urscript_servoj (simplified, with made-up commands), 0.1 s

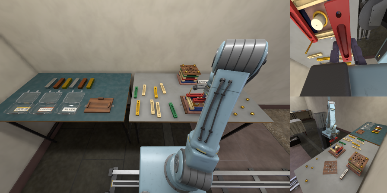R joints 15 29 -21 108 0 53 33, 469 -240 180, 0 1 -100, -100 1 0, 27. Torso joints 507. Base. Camera 18 185 712, 66 0 -75, 0 -100 0
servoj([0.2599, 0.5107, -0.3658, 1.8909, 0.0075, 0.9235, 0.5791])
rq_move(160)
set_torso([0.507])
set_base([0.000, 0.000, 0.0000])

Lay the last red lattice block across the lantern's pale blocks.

servoj([0.2615, 0.5139, -0.3665, 1.8836, 0.0104, 0.9139, 0.5797])
rq_move(194)
set_base([0.000, 0.000, -0.0001])
